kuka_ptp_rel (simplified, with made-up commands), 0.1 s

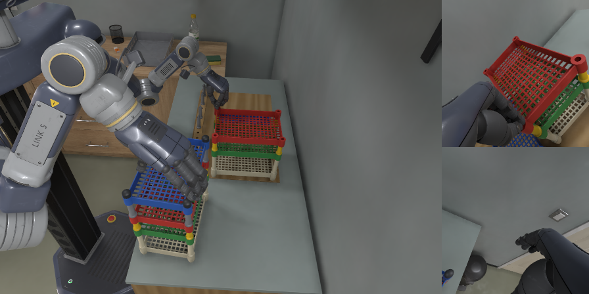R joints 29 102 -37 71 56 -113 27, 559 -212 524, 0 0 -100, 100 0 0, 96, tips 15 -12 123, 21 106 124, 4 106 125, -13 107 122, -28 104 102. L joints 62 43 -38 108 40 -99 -3, 467 368 242, 2 1 -100, -100 1 -2, 0, tips 13 -43 123, 21 -48 125, 4 -49 125, -12 -48 121, -27 -49 109. Torso joints 644. Base. Camera 733 -520 945, -19 68 -71, 95 30 4

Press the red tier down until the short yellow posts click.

R: PTP_REL {A1 0.25, A2 -0.05, A3 0.21, A4 0.40, A5 0.12, A6 -0.20, A7 0.09}
L: PTP_REL {A1 -0.67, A2 2.08, A3 1.14, A4 0.52, A5 1.26, A6 -2.02, A7 1.32}
L: SET_thumb({thumb_x -0.3, thumb_y -1.4, thumb_z -0.2})
